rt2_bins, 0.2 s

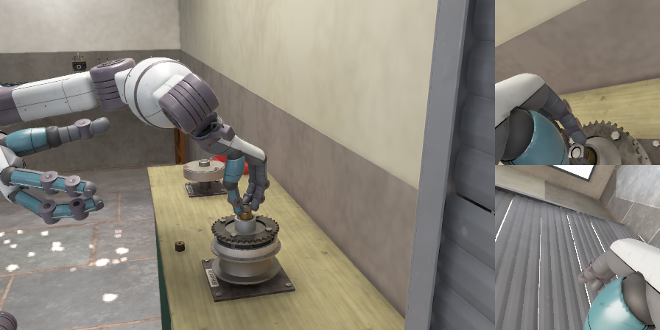R 617 -521 358, 99 -3 11, 2 -91 -41, 119, tips 21 -14 152, 30 130 154, 6 130 155. L 848 -239 168, 0 1 -100, -77 -64 0, 13, tips 22 -43 153, 30 -79 154, 6 -73 154. Base. Camera 765 -1168 541, 9 95 -30, 100 -10 -1

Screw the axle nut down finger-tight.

0 128 128 128 128 128 128 0 128 128 128 128 128 128 128 128 128 129 129 129 127 128 68 255 128 125 127 128 130 127 128 130 128 128 128 128
